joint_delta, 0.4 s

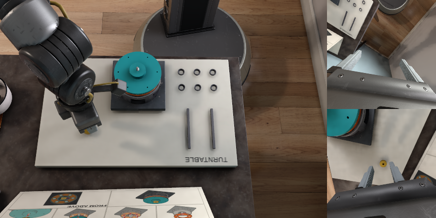R joints 100 55 -123 97 -65 3 -152, 492 -446 832, -1 0 -100, 97 23 -1, 45. L joints 138 -4 -145 86 -32 52 -167, 566 79 1104, 0 0 -100, -17 98 0, 110. Torso joints 707. Camera 782 -359 1564, -35 11 -93, 22 98 3

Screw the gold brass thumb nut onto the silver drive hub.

R465492495458532493471500
